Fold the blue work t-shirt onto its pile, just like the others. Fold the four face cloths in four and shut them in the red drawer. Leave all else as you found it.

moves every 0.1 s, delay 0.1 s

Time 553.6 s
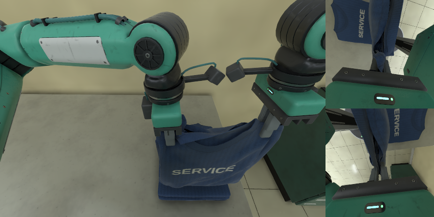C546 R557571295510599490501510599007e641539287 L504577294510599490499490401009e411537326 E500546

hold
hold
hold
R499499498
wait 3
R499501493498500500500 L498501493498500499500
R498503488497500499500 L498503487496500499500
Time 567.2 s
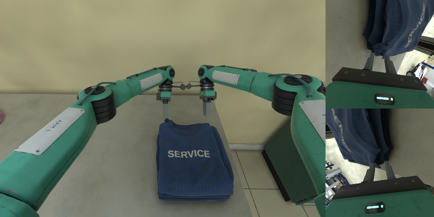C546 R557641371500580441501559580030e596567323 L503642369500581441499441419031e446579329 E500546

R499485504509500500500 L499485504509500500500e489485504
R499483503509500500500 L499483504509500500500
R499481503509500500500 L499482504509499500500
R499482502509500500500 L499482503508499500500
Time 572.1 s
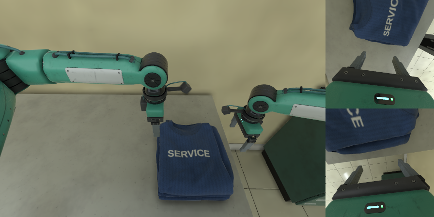C546 R578634331500600499500501600107e650553277 L494605328500600500499500400080e402548325 E500546

R501537499
R500537498e495511510
R499535499
R499527499
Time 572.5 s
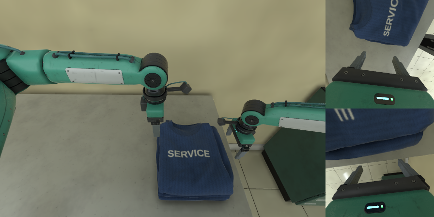C546 R579652331500600499501501600107e647560281 L494606328500600500499500400080e402548325 E500546

R499518499
R497508499
R494502499
R490499499
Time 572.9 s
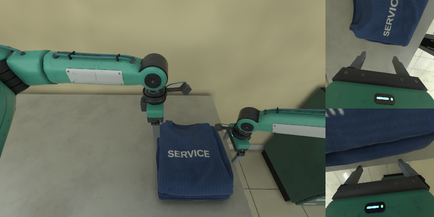C546 R578658331500600500501500600107e646562283 L494606328500600500499500400080e402549325 E500546

R487498499
R486499499
R486499499
R488499499
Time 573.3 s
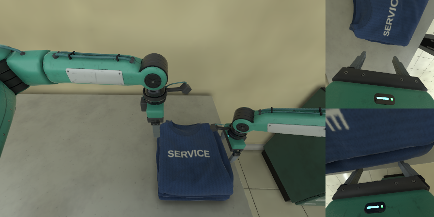C546 R574658331500600500501500600107e645563286 L494606328500600500499500400080e402549325 E500546

R490498499
R493496499
R495493499
R496491499e500493502
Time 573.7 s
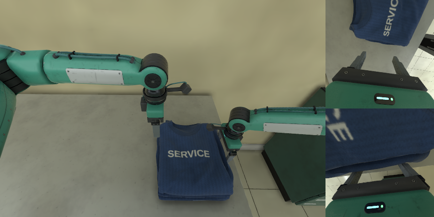C546 R570657331500600500501500600107e643563288 L494606328500600500499500400080e402548325 E500546

R497490499
R495492499
R493495499
R492497499
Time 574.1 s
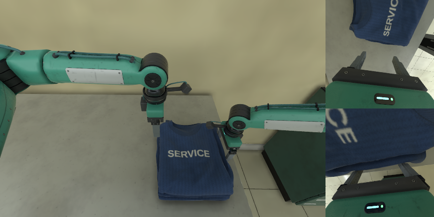C546 R569653331500600500501500600107e642561289 L495605328500600500499500400080e402548325 E500546

R492497499
R492497499
R493498499
hold
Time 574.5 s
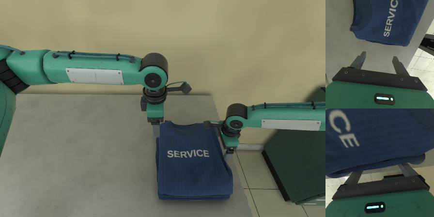C546 R566653331501600500501500600107e641561291 L494606328500600500499500400080e402548325 E500546

R499499499
R505498499
R511497499
R515495499
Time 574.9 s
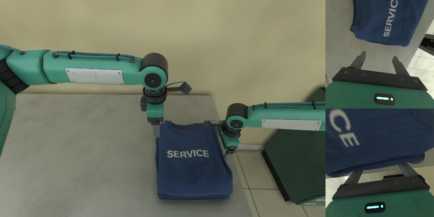C546 R568652331500600500501500600107e642561289 L495606328500600500499500400080e402548325 E500546

R516492499
R513486498
R508480497
R505469495
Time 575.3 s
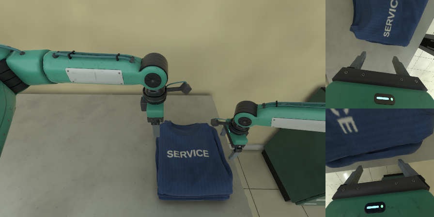C546 R573647330500600500500500600107e646559283 L494606328500600500499500400080e402548325 E500546

R504460494e509484486
R502451492e509481485
R501448492e505482488
R500465494e504489492
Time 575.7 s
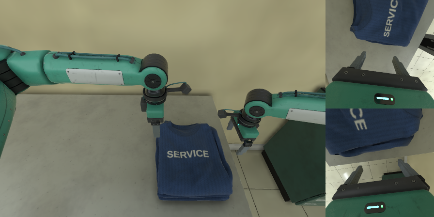C546 R575631328500600500500500600107e649554278 L494606328500600500499500400080e402549325 E500546

hold
hold
hold
hold
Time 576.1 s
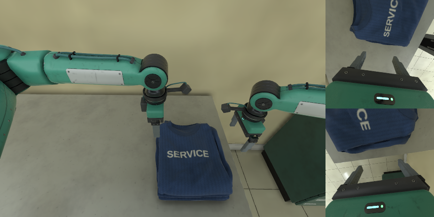C546 R575626327500600500500500600107e650551276 L494606328500600500499500400080e402549325 E500546

hold
R498499499
R498499500
hold
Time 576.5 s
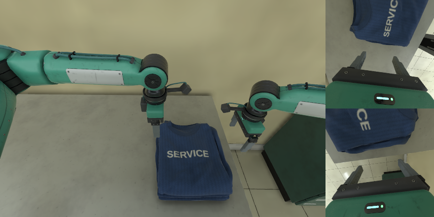C546 R575626327500600500500500600107e650551277 L494606328500600500499500400080e402549325 E500546

hold
hold
R487497509500500500491 L489504509500500500493
R475496520500500500479 L478509520500500500486
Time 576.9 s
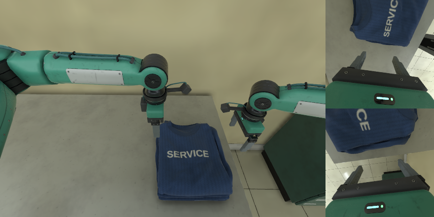C546 R573626329500600500500500600098e648551279 L493607329500600500499500400073e400549325 E500546

R467495526500500500500 L471512526
R467495526501500500488 L471512526500500500494
R469495524e474493532 L473510524
R470495523500501500489 L475510524501500500493
